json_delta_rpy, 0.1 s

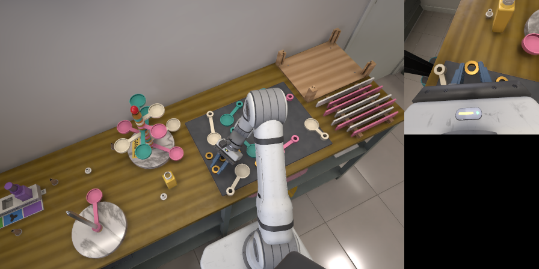R 443 1 74, -22 67 -71, 95 32 1, 31. Base. Camera 33 199 1193, 46 -17 -87, -42 -91 -5

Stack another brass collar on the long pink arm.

{"arm": {"position": {"x": 0.0, "y": 19.6, "z": 15.0}, "rotation": {"roll": -0.1, "pitch": -0.1, "yaw": -0.2}, "grip": 0.25}}
